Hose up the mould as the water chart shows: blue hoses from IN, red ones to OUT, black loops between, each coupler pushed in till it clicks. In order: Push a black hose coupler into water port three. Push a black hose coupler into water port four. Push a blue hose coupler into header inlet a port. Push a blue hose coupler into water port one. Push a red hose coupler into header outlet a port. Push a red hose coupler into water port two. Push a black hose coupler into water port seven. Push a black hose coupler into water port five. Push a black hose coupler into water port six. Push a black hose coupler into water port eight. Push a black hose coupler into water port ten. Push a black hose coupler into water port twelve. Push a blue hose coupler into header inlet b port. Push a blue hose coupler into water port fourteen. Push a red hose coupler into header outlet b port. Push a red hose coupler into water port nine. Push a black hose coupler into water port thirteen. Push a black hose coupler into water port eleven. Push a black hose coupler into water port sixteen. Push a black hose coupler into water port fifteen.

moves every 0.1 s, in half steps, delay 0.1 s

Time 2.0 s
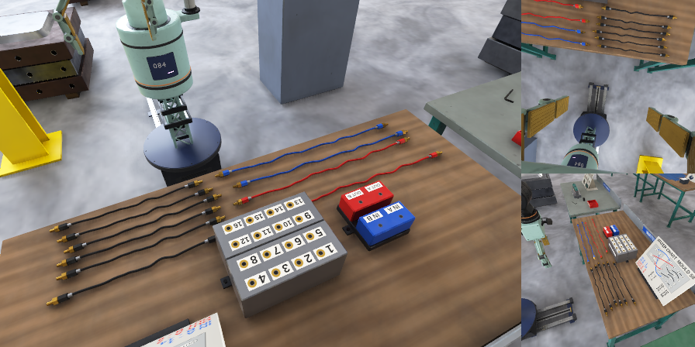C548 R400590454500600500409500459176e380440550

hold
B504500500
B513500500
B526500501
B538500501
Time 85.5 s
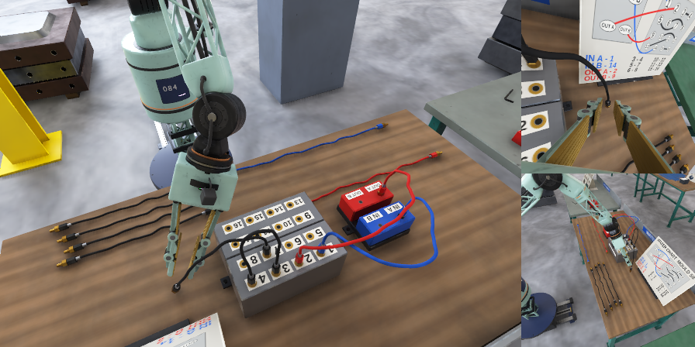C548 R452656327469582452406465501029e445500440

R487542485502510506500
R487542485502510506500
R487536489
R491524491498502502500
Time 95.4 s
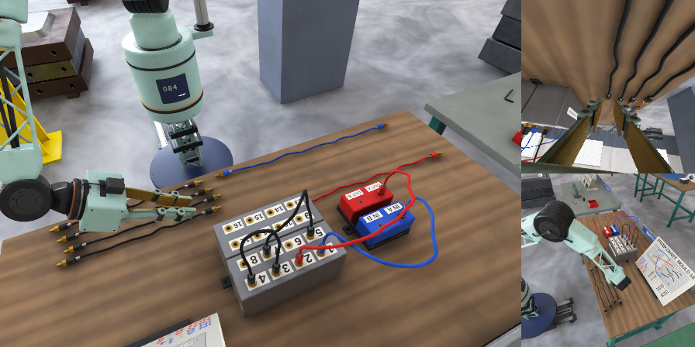C548 R443664372575557533459500591029e383521415

R516510507
R527518512
R537524515
R537528517
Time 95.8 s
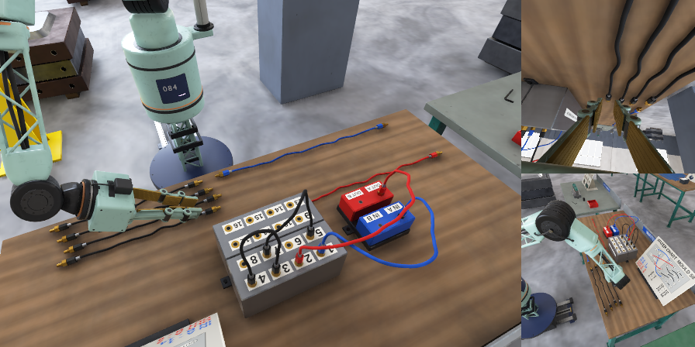C548 R449667374575557533459500591029e387523415

R531530514
R521522510500500500500
R512512505
R504504502
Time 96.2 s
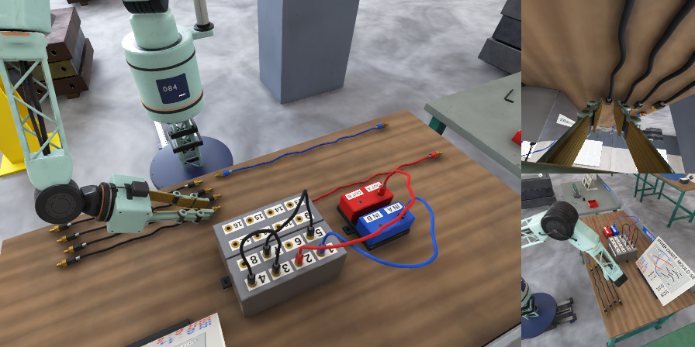C548 R454672377575557534459500591029e390525413

R500502500
hold
R500500500500500500471
R500500500
hold
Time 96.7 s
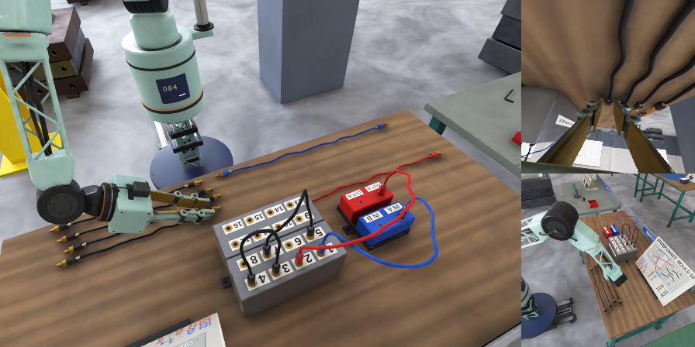C548 R454673377575557533459500591029e390525413

hold
hold
hold
hold
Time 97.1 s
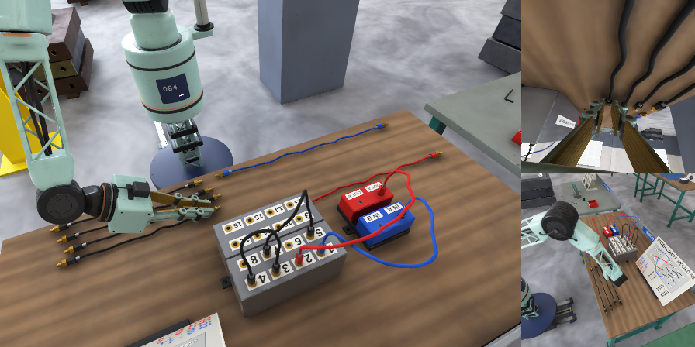C548 R454673377575557533459500591016e390526413

hold
R502490502500500502500
R506478502498498504500
R516460501493490512500
R524448500490480521500
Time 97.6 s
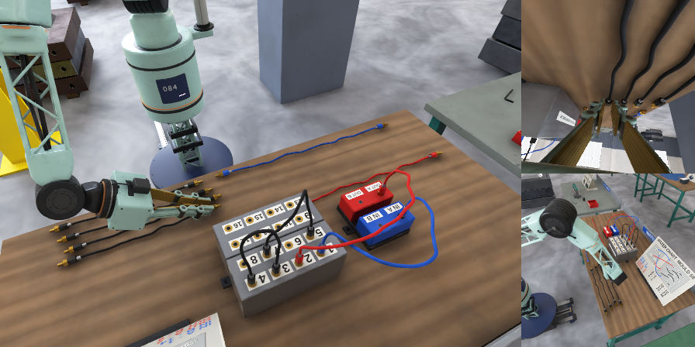C548 R455668377572560534457501590016e393520416

R534434499483470535500
R541426493475462544500
R549424490466456550500
R555428484460456549500
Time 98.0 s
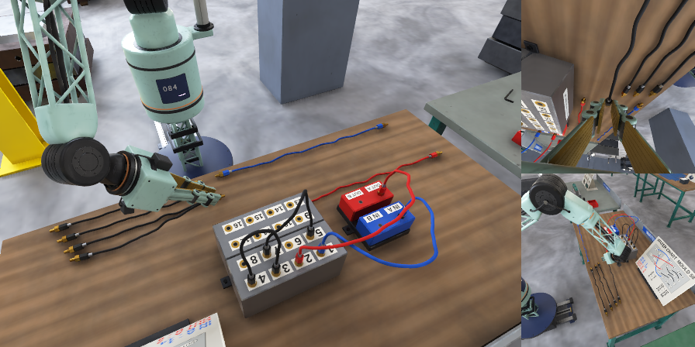C548 R462655376549579537439501579016e406506424

R564430479456458547500
R572434473451458544500
R581440468447458540500
R585446462445458536500
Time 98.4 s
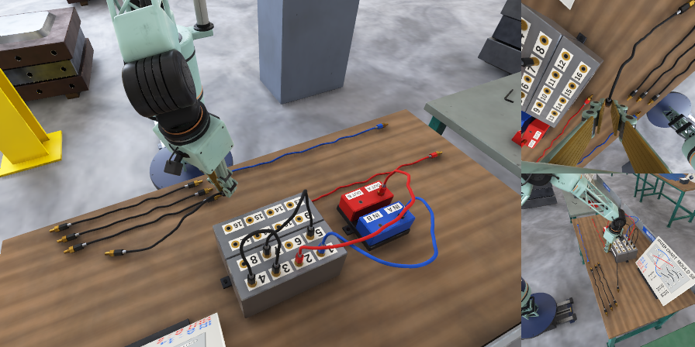C548 R478640370508599513415500553016e436486447

R584458450444458530500
R581468440442458524500
R573480437447458516500
R567486441451462510500
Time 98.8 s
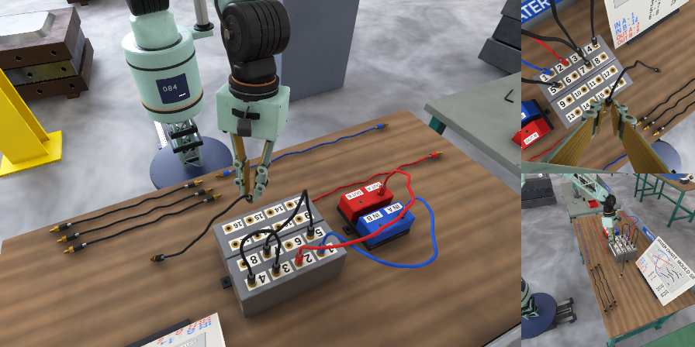C548 R494633359492597476403498524016e452480460

R558492446458466505500
R549494456462470503500
R543496459468474502500
R541502461472478500500
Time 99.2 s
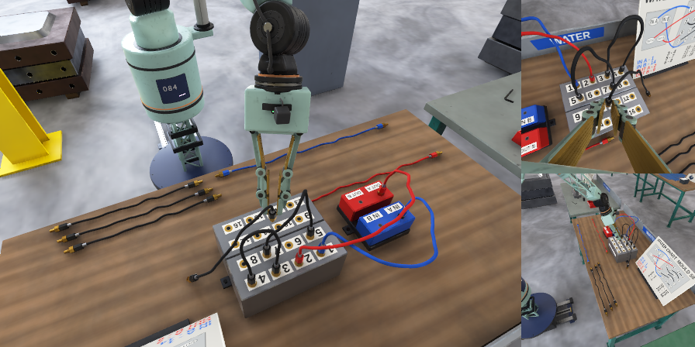C548 R505631348497587451400498503016e457480463

R533510464478484498500
R526520470484488497500
R518522477
R507520484
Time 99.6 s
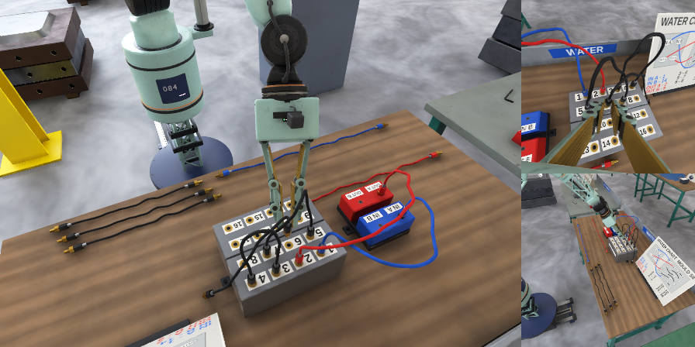C548 R511635342502582442400499495016e460484461

R503514492498498500500
hold
hold
hold
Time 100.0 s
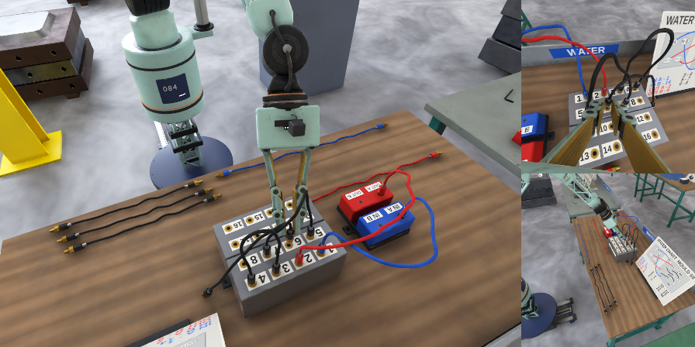C548 R511637341503581441400499494016e460486460

hold
R500506500502500498500
R500510498
R498514498502498498500
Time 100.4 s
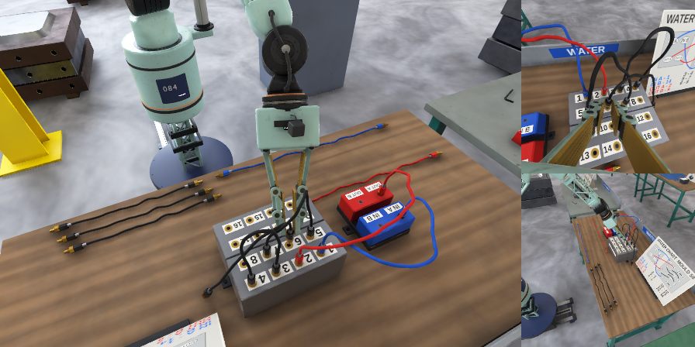C548 R511638341504582442400500494016e460486459

R498514500
R500512500
R502514500
R500516500
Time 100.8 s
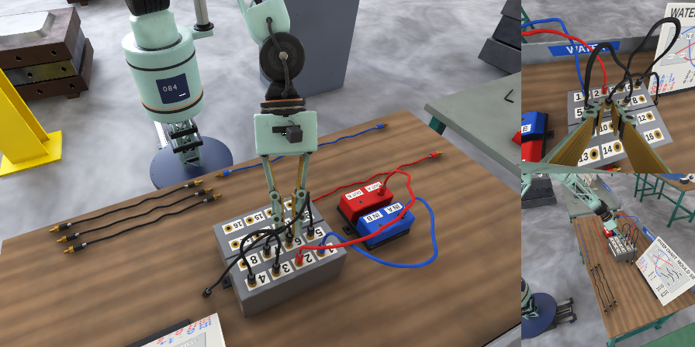C548 R511640341504582443400500493016e461488458

R500518500
R500522500
R502522500
R500526500
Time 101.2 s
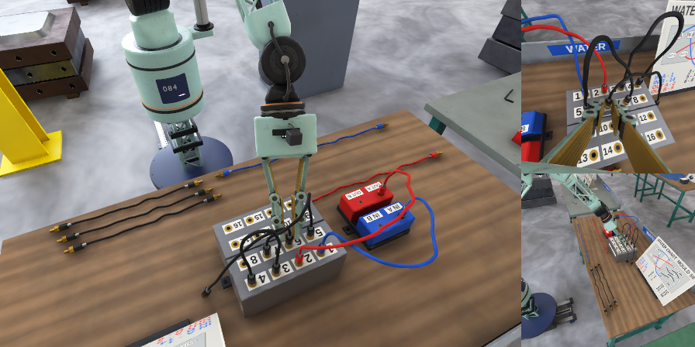C548 R511642341504581442400500493016e461488458

R500528500
R500528502
hold
R500518502
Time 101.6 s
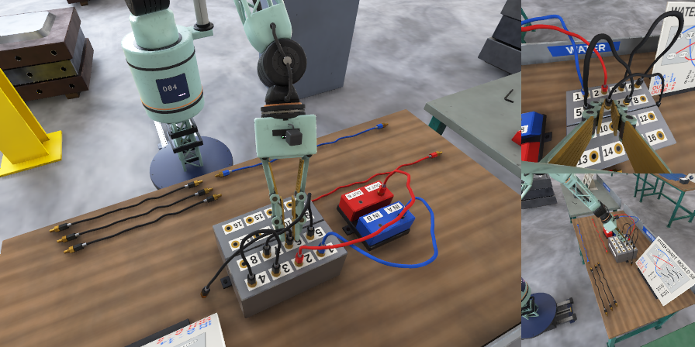C548 R511642341504580441400500493016e461489458

R500510502
R500508502
hold
hold
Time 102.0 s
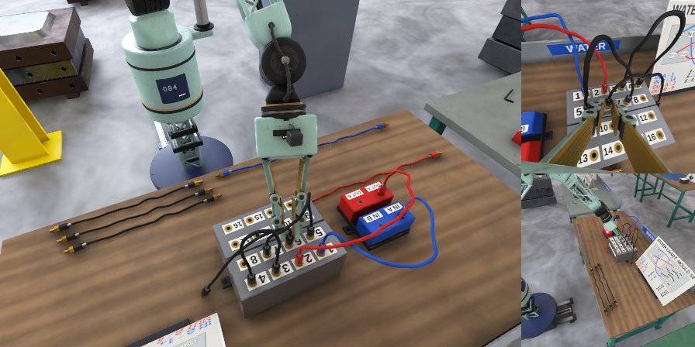C548 R511642341504581442400500493016e461489458

hold
R500504500
R500500500500500500510
hold
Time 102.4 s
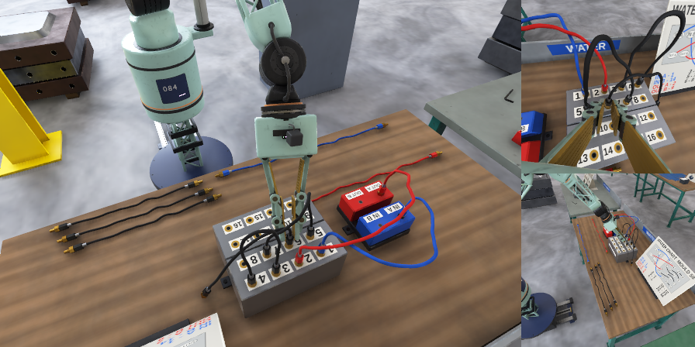C548 R511642341504581442400500493016e461489458

hold
hold
R500498500
R500484496
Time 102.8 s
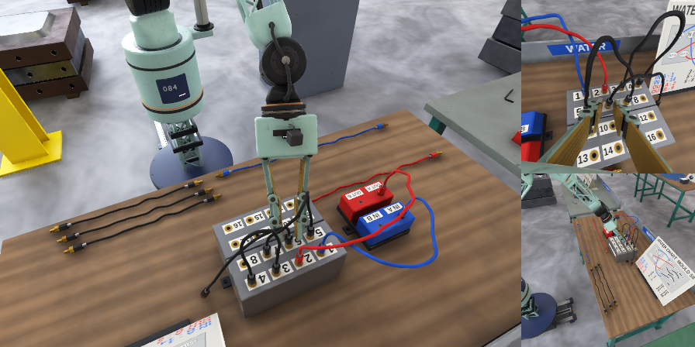C548 R511642341504581442400500493026e461489458

R501470490
R499464482
R502466476
R501478482
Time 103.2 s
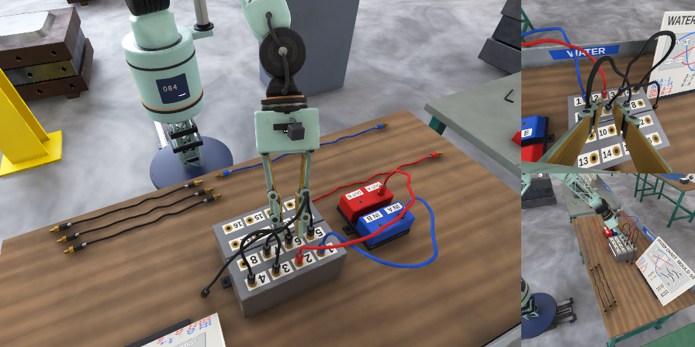C548 R511635337504582442400500493026e459486458

hold
hold
hold
hold
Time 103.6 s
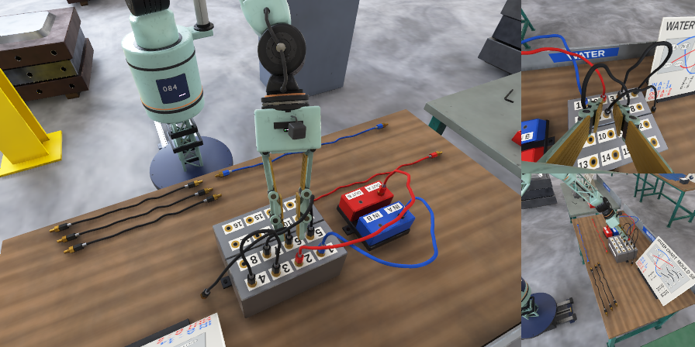C548 R511634336504582442400500493026e459486458

R500500500500500500473
hold
hold
hold
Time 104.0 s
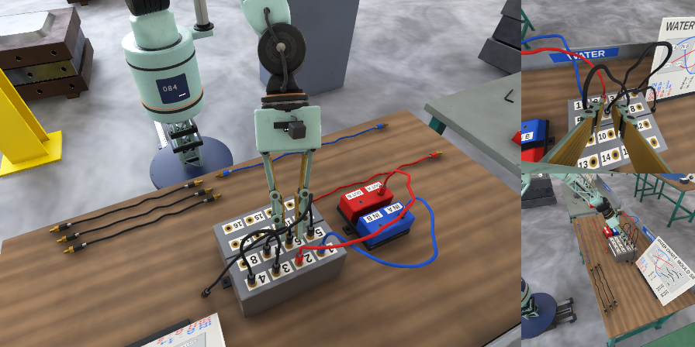C548 R511634336504582442400500493007e459486458

hold
hold
R500502500
R500508500
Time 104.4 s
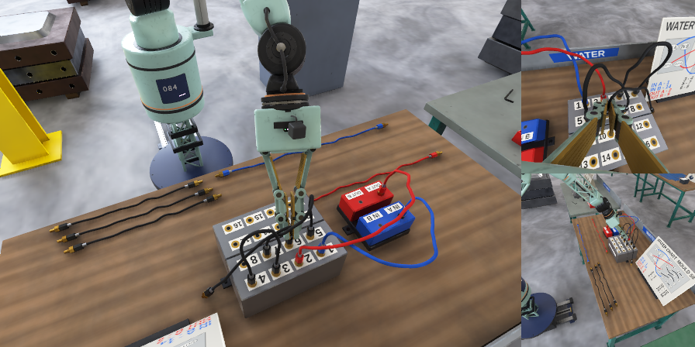C548 R511634336504582442400500493004e459486458

R500514500
R500522500
R500530500
R498534498
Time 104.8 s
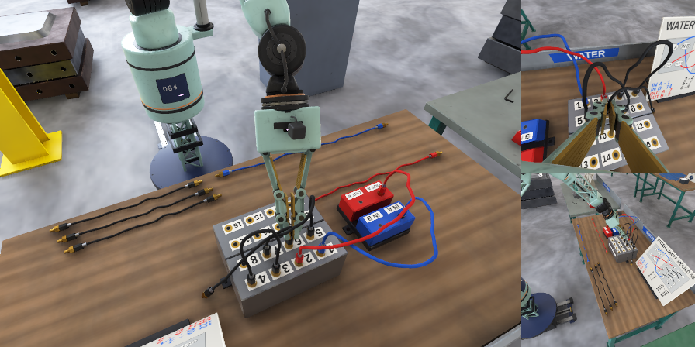C548 R511635337504581442400500493004e459487458

R498534496
R500534498
R500532498
R500522496
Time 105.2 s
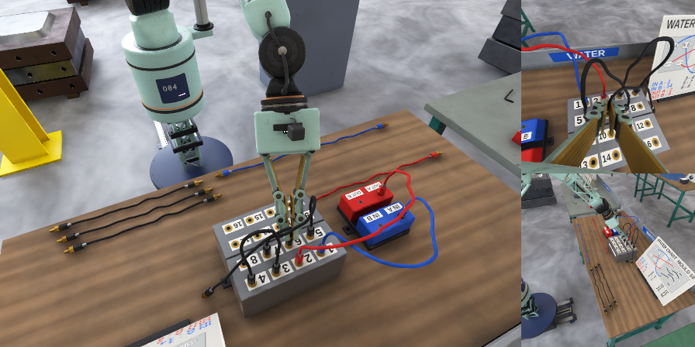C548 R511636337504581441400500493004e460487458

R500512496
R500510496
hold
hold
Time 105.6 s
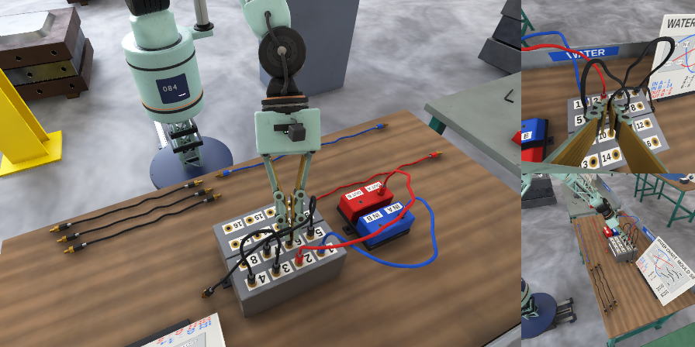C548 R511636337504582442400500493004e459487458

R500506498500500500520
R500500498
R500494504
R499488514
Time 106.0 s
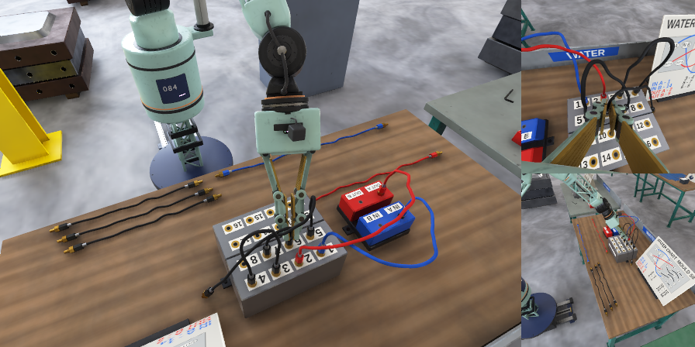C548 R511635337504582442400500493018e459487458

R496476524502496500500
R492472529506494500504
R486480527510492503500
R488486521510488503500
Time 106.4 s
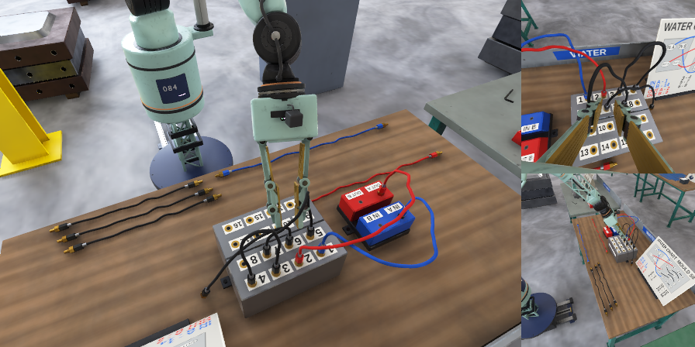C548 R510630342506583445401500489030e456481462

R487492517512486503500
R485496513514484503500
R483496511516482503500
R481496511518480505500
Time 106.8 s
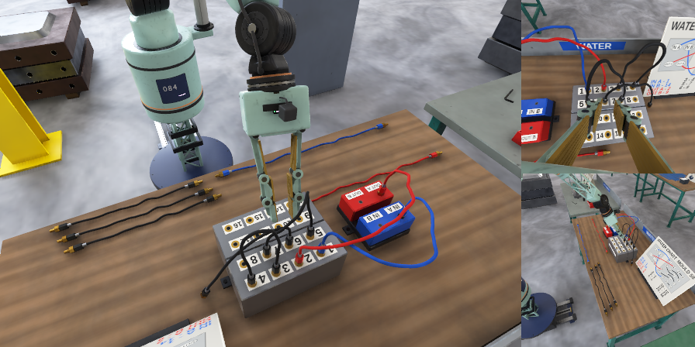C548 R506629345509588453403498478030e451478462

R481494515520478505500
R479496514520476507500
R469496514521470510500
R463498513523464512500
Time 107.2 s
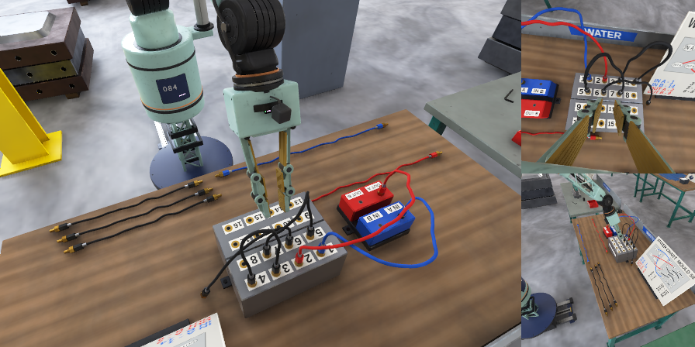C548 R501627348511594466408496460030e446478460

R446506500521458514500
R429516485517454513500
R413528461511454511500
R406536445503454508500
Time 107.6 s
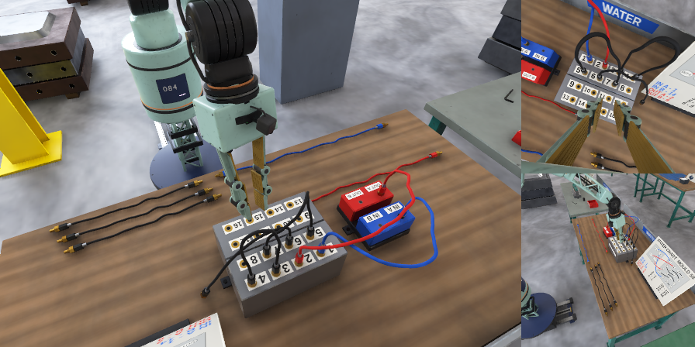C548 R487630345510598481427494432030e439482451

R411542435500454506500
R423540434496454504500
R437542435494454502500
R448542438492454501500
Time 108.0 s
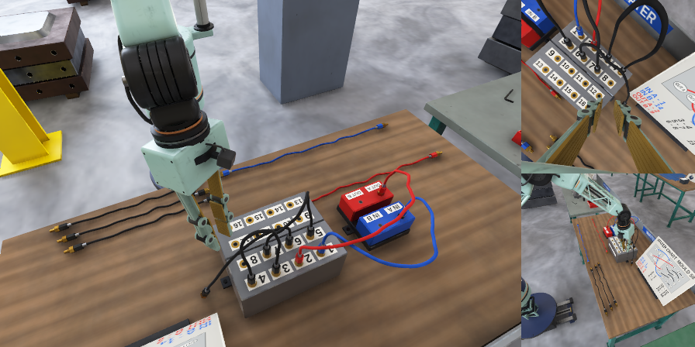C548 R470639331513598484455491411030e429492439

R462542443492460499500
R475546454494470500500
R488546469496482500500
R501542480496492500500
